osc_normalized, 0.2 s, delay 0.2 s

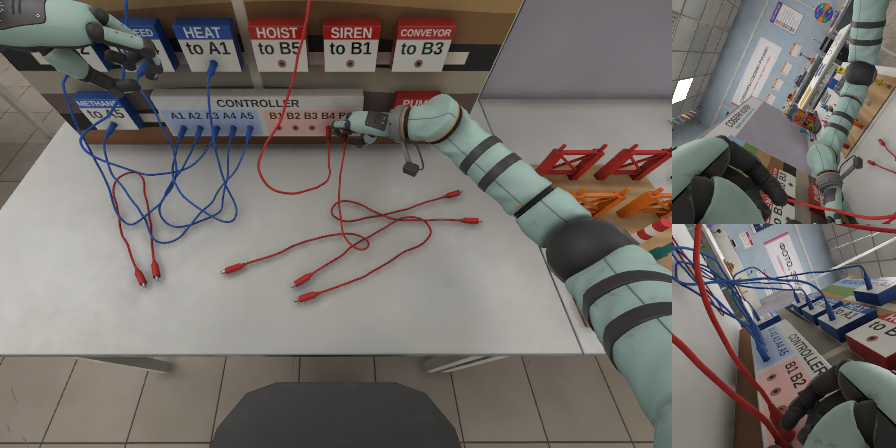R 653 -16 72, 38 45 -81, 10 85 52, 7, tips 14 25 90, 15 53 91, 5 36 62. L 481 209 308, 30 -40 -87, -6 90 -44, 7, tips 15 -26 90, 15 -54 91, 6 -37 63. Base. Head 0 46. Camera 179 1 501, 52 0 -85, 0 -100 0

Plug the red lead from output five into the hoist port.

[-0.231, -0.119, 0.193, -0.079, -0.037, 0.262, 0.83, 0.000, 0.000, 0.000, 0.000, 0.000, 0.000, 0.000, 0.000, 0.000, -0.002, -0.002, 0.002, 0.000, 0.000, 0.000, 0.82, 0.000, 0.000, 0.000, 0.000, 0.000, 0.000, 0.000, 0.000, 0.000, 0.000, 0.000, 0.000, 0.000, 0.000]
